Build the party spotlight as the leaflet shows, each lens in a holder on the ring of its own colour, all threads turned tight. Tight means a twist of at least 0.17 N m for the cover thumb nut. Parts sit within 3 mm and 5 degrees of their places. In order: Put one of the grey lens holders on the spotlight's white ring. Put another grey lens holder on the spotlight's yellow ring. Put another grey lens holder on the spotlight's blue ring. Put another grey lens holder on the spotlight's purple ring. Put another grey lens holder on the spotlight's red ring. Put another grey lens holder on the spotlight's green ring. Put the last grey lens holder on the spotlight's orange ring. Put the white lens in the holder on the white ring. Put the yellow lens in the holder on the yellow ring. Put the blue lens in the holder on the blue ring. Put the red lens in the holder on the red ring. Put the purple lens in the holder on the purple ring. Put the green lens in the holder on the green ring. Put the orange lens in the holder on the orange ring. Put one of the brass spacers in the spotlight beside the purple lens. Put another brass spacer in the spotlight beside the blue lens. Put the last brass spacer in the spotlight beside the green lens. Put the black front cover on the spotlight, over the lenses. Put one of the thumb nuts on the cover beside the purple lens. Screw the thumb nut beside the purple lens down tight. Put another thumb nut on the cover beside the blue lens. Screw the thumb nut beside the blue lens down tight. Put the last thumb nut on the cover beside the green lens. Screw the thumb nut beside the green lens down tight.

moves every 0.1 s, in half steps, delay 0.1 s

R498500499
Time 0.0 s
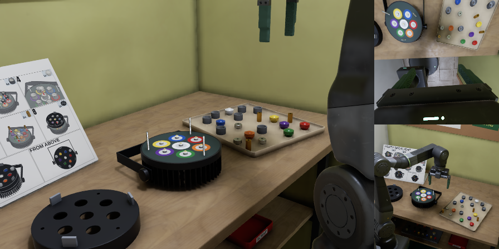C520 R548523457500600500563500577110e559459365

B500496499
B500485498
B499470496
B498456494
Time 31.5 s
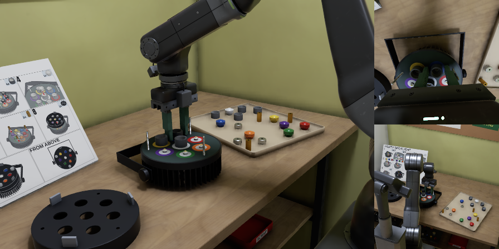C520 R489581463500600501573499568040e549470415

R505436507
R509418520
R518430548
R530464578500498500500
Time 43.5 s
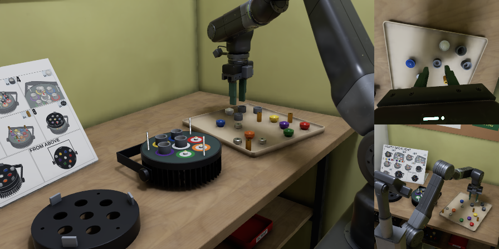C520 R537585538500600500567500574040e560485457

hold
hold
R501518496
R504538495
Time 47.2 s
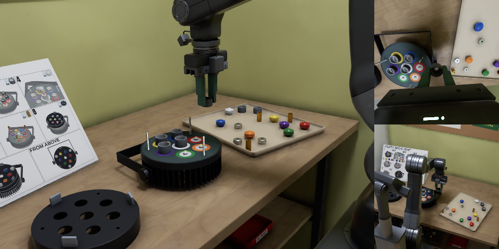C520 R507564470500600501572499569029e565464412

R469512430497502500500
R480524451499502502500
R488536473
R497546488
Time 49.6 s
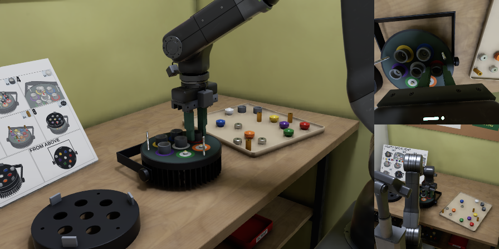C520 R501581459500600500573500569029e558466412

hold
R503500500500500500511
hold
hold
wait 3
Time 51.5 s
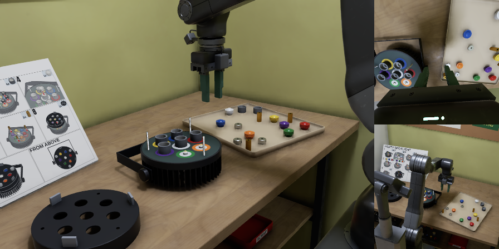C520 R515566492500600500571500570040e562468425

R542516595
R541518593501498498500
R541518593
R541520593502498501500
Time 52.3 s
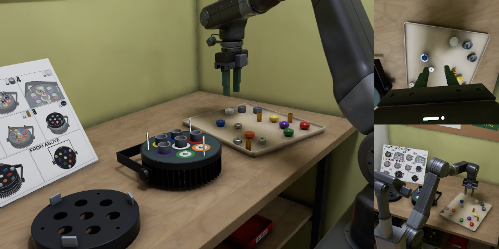C520 R533574534500600500568500573040e560483454

R539518589
R537520585502498501500
R529528566502498501500
R517538539
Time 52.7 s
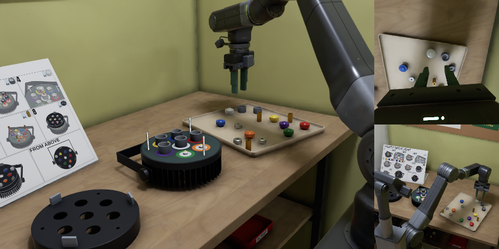C520 R541579554500600500567500574040e561494468

R508534516
R503520502
hold
R500500497
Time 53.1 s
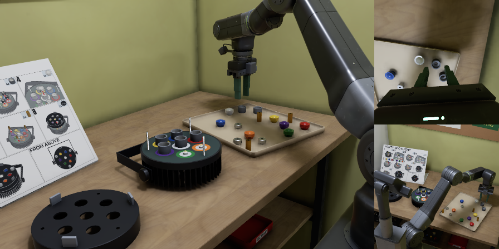C520 R543585558500600500567500574040e561497471

hold
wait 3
R498496496
hold
hold
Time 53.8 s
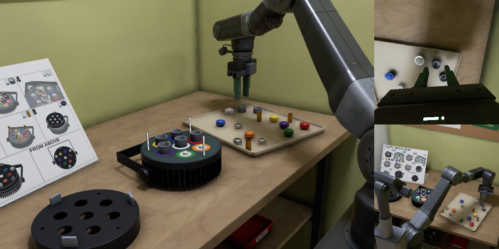C520 R543585558500600500567500574040e561497471

hold
R501518496
R501538496
R499548494
R499546494
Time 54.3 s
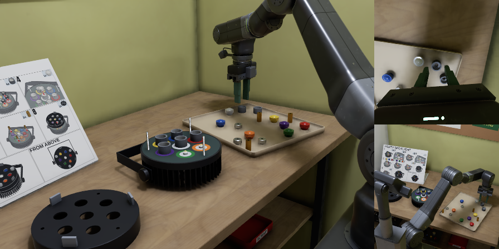C520 R543591557500600500567500574040e560499472

R501530496
R501512496
R500502497
hold
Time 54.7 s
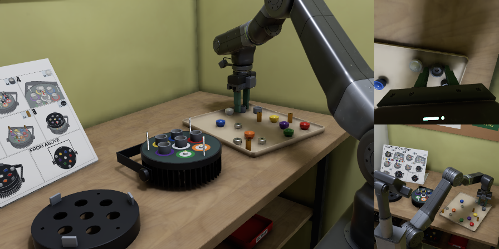C520 R543597557500600500567500574040e560500473

hold
hold
R501498498500500500460
hold
hold
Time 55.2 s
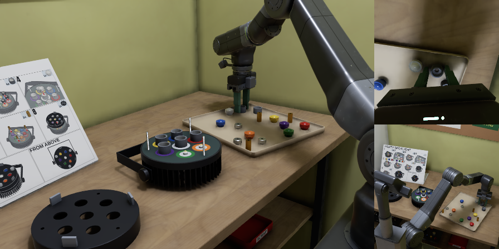C520 R543597557500600500567500574040e560501474

hold
hold
hold
R500484497
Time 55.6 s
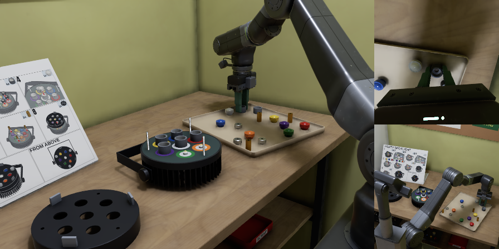C520 R543597557500600500567500574029e560501474

R500462497
R497438488
R490422471
R480428448
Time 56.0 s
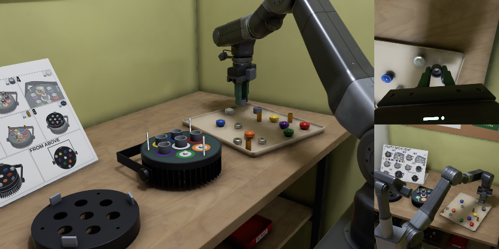C520 R542585555500600500567500574029e561495469

R470452422
R464470407
R460474402
R462476403
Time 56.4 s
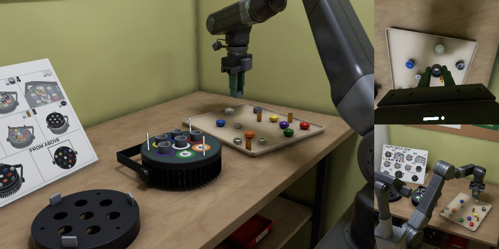C520 R534577536500600501567500574029e560483454

R462478403
R463478402
R463476402
R462476403
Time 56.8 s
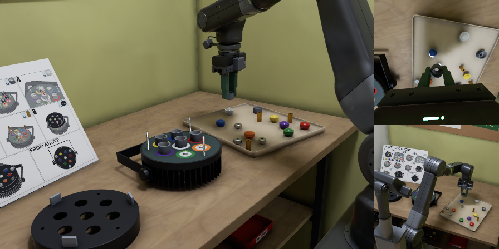C520 R526572515500600501567499574029e561473439

R462478403
R462478403
R462478403
R462480403
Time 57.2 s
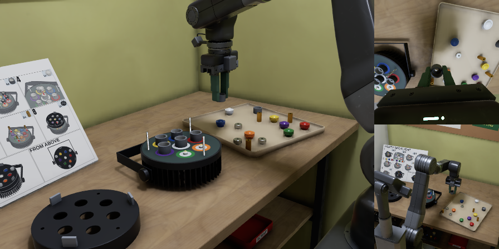C520 R517568494500600501567499574029e563467424

R462482403
R463486402
R463490402
R462494403
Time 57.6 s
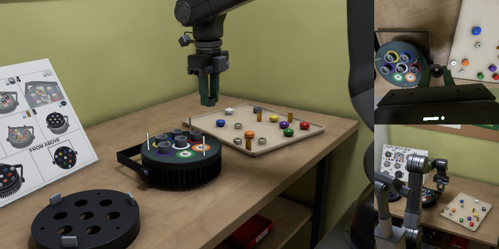C520 R509565473500600501567499574029e566464413

R462496403
R463498402
R461500401
R462504409
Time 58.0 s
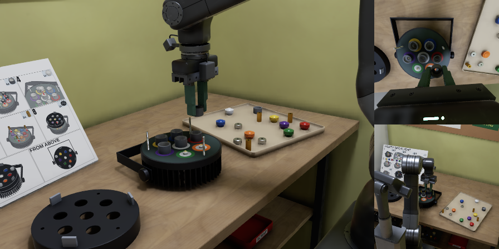C520 R500565451500600501567499574029e567462405

R468510421
R479522443
R488536467
R494546488
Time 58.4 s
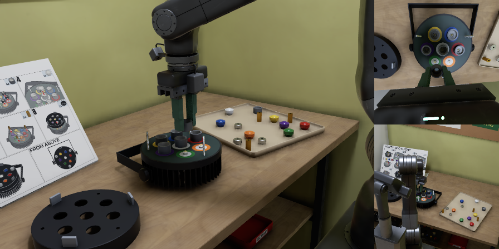C520 R495569438500600500567499574029e565463402

R500550497
R501538498
R503520500
R502508501
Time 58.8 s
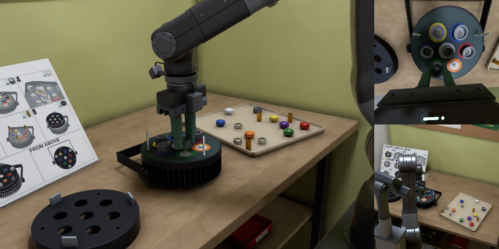C520 R494578438500600500567500574029e560464403

hold
hold
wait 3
R503498502
hold
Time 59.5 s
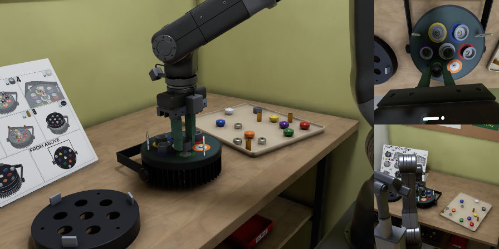C520 R494578438500600500567500574029e560464403

hold
hold
R501506498
R501510498
R500512500
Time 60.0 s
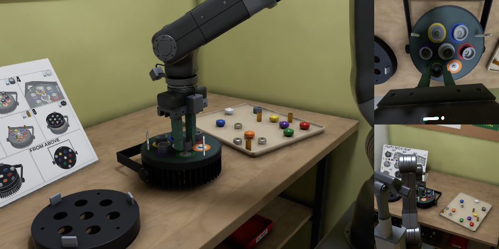C520 R494579438500600500567500574029e559464404

R502512501
R503510500
R501508498
hold
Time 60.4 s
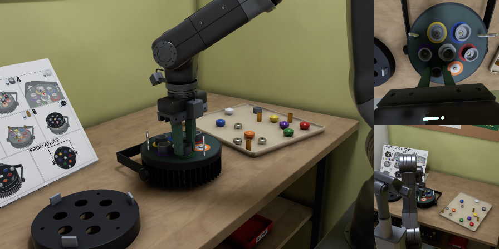C520 R494581438500600500567500574029e558465404

hold
R503502500500500500511
hold
hold
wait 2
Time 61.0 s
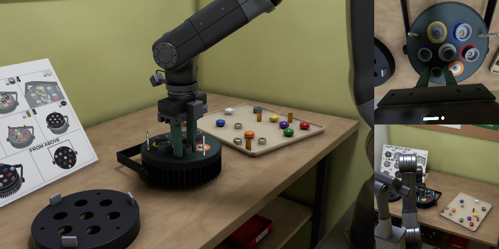C520 R495582438500600500567500574040e558465404

hold
R500494500
R500474500
R502452501
R508428509500498500500
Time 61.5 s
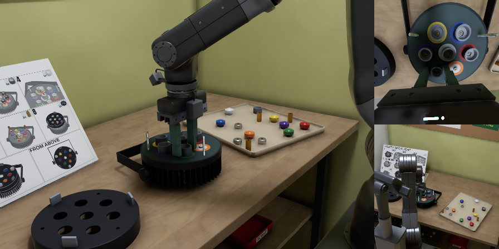C520 R494578438500600500567500574040e561464403

R517420524
R532442553500494500500
R545476579500488500500
R548494591500488500500
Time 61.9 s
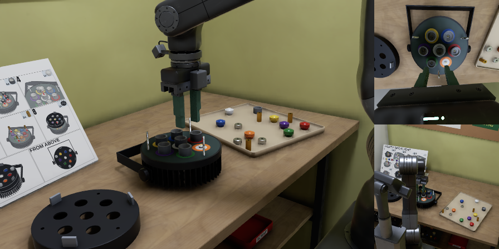C520 R499565447500600500564500577040e568462404

R549498592500488500500
R552502592501488498500
R552504592501488498500
R551506594501488498500
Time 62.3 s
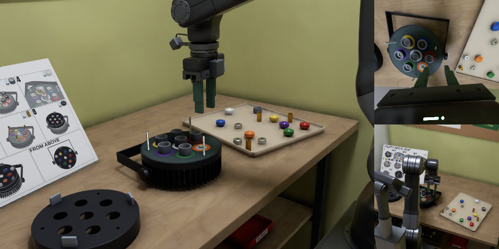C520 R510565467500600500557500582040e568463411

R551508594503488500500
R552512592502488501500
R552514589500488500500
R550516591501488498500
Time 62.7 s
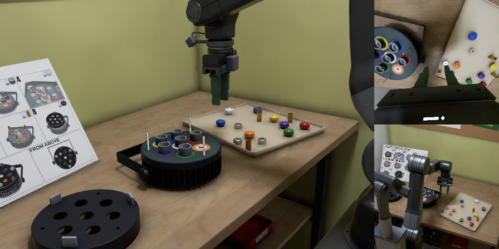C520 R521567487499600500549501587040e567465421

R550516591501488498500
R550516591501488498500
R550516591503488500500
R549516590503488500500
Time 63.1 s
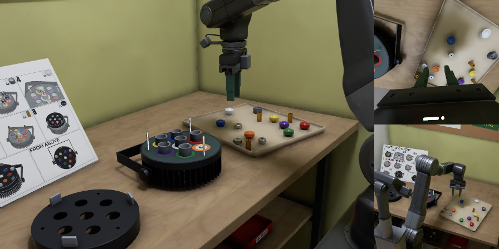C520 R532570508500600500540500591040e565470434

R550516588502488501500
R550516588500488500500
R550516588501488498500
R549516590503488500500
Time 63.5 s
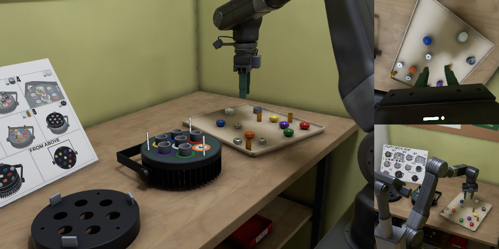C520 R543574528500600499532501595040e566477449

R550514588503488500500
R548516584500488500500
R542520576500488500500
R529530551
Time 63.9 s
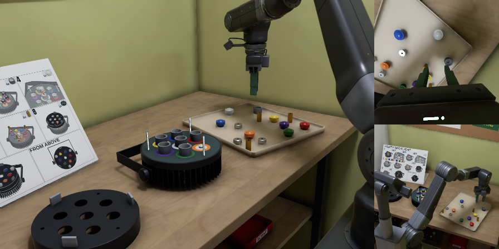C520 R553578547500600499523501597040e568487464

R516538525503498500500
R505528507
R500512500
hold
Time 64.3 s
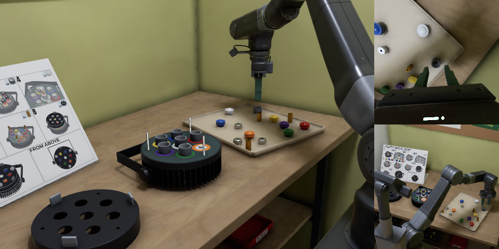C520 R556585553500600500521500598040e568491468

R500498497
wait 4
R499498494
hold
hold
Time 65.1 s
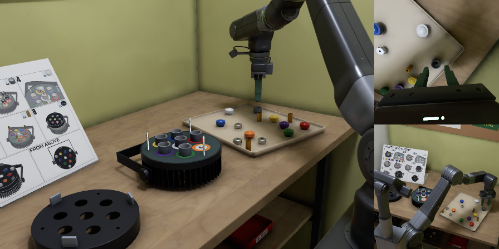C520 R556585553500600500521500598040e568491467

hold
R500518497
R500538497
R500546497
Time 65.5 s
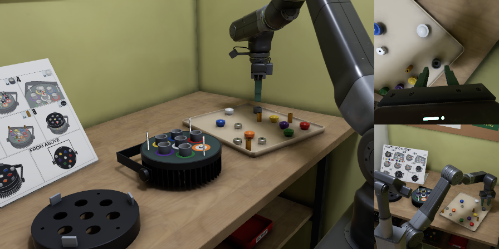C520 R556588552500600500521500598040e567492469

R501544496
R501530496
R500512497
hold
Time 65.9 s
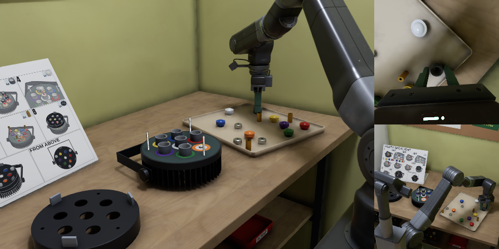C520 R556596552500600500521500598040e566494471

hold
hold
R500498497500500500460
hold
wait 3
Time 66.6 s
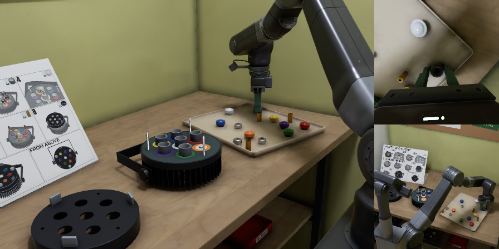C520 R556596552500600500521500598029e566494471

hold
R501484498
R500462497
R497438488
